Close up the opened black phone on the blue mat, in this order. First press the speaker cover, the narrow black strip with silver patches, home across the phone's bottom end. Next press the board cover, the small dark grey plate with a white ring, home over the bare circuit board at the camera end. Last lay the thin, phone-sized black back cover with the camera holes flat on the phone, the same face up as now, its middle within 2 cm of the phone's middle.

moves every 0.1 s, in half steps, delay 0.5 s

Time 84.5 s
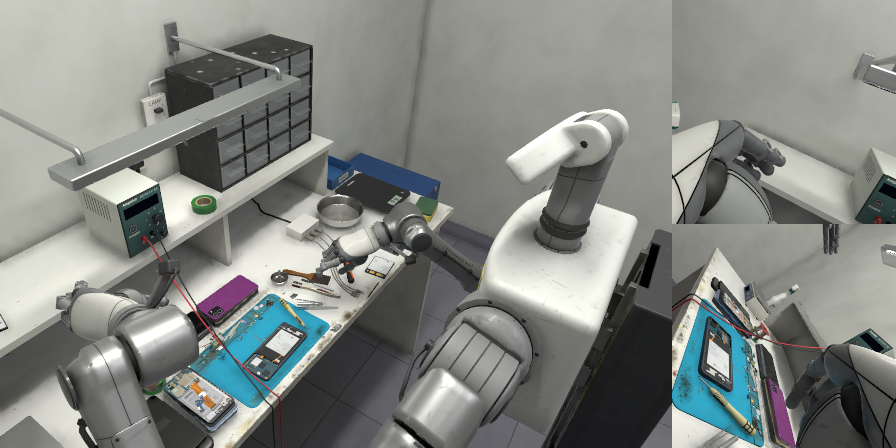C536 R510711492448585513424462447038t513514628i516588629m507547580r489543571e629723488 L427638394493557582600508502104t509510633i525388635m507387635r489387631e488671298

R561514589471550473500e450504520
R554516582464546466500e440498556
R550520579461542464500e438490574
R550524577461542464500
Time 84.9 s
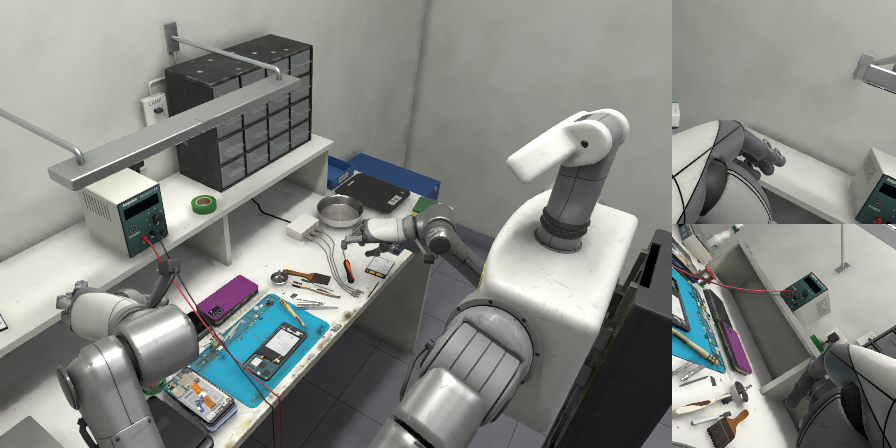C536 R528710516451581532413453486038t513513628i516588629m507547580r489543571e640726472 L427638394493557582600508502104t509510633i525388635m507387635r489387631e488671298

R547526571468536470500
R542528561475528477500
R534526544486516486500
R524520529493506495500
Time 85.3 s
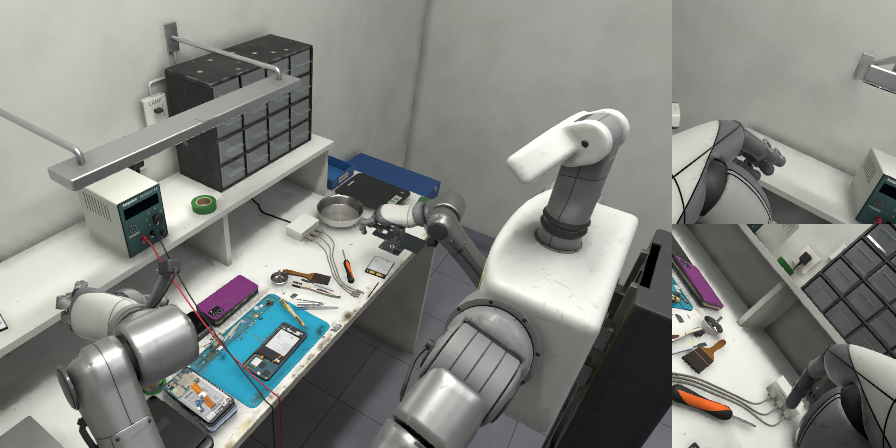C536 R543713534475593528409468525038t513513628i516588629m507547580r489543571e633726474 L427638394493557582600508502104t509510633i525388635m507387635r489387631e488671298

R514512514
hold
hold
hold
